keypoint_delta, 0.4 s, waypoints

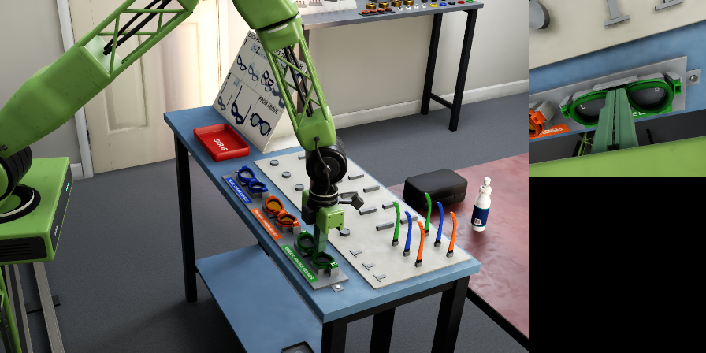R 132 832 1141, 0 100 0, 42 0 -91, 0. Base. Camera 1705, 0 49 87, 100 -1 0

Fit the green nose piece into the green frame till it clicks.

R508480501498500504501500496 B500500500
